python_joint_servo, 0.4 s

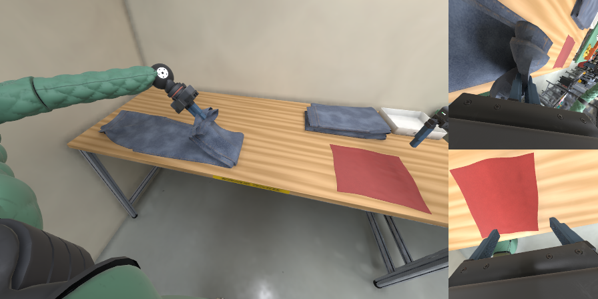R joints 95 67 -88 103 -87 96 -149, 748 -459 983, 0 0 -100, 10 -100 0, 105. L joints 95 75 -96 115 125 -59 35, 677 325 963, 7 -68 -73, 7 -72 69, 8. Torso joints 572. Base. Head 20 42. Camera 139 29 1337, 69 26 -67, 34 -94 0
right.servo_j([1.650, 1.162, -1.528, 1.795, -1.519, 1.676, -2.604])
right.gripper.move(0.105)
left.servo_j([1.657, 1.309, -1.673, 1.999, 2.176, -1.033, 0.606])
left.gripper.move(0.008)
torso.move(0.572)
base.move(0.000, 0.000, 0.000)
head.move(0.351, 0.732)

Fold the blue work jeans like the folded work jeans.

right.servo_j([1.650, 1.161, -1.528, 1.794, -1.519, 1.677, -2.605])
left.servo_j([1.540, 1.401, -1.718, 1.896, 2.447, -0.987, 0.218])
left.gripper.move(0.006)
